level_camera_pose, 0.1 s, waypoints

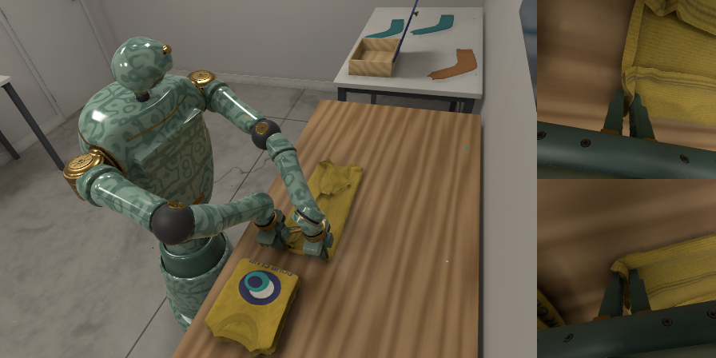R -78 931 719, 23 97 7, 37 -16 91, 10. L 51 931 669, 18 98 10, 37 -16 91, 9. Base. Camera 947, -9 66 74, 99 13 0
R481733430523597507537484591010 L513733417518598510537484591009 B500500500

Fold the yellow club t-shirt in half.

R481733432523597508537483591005 L514733419519598510538483591004
